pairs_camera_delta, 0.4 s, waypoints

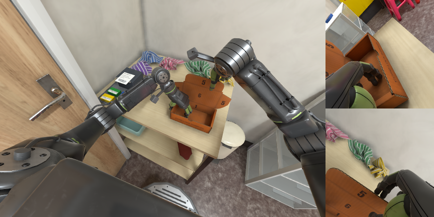R 207 -103 513, 5 53 85, 43 -78 46, 34, tips 15 22 125, 24 71 125, 6 71 125, -9 40 66, -22 39 60. L 81 20 646, 1 55 84, -91 -34 23, 60, tips 15 -11 125, 24 -90 125, 6 -83 125, -10 -40 64, -21 -39 58. Base. Camera 1335, 0 -63 -78

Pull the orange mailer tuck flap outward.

R: position x=+0 y=+0 z=+0 rotation rx=-0.1 ry=-0.1 rz=-0.1 grip=-16 thumb thumb_x=+0 thumb_y=+9 thumb_z=+0 index index_x=+0 index_y=-9 index_z=+0 middle middle_x=+0 middle_y=-9 middle_z=+0 ring ring_x=+0 ring_y=+0 ring_z=+0 little little_x=+0 little_y=+0 little_z=+0 | L: position x=-4 y=+5 z=+8 rotation rx=+0.6 ry=-1.4 rz=+1.0 grip=-18 thumb thumb_x=+0 thumb_y=-5 thumb_z=+0 index index_x=+0 index_y=+9 index_z=+1 middle middle_x=+0 middle_y=+2 middle_z=+0 ring ring_x=+0 ring_y=+0 ring_z=-5 little little_x=+0 little_y=-1 little_z=-4 | base forward=+0 left=+0 turn_left=+0.0
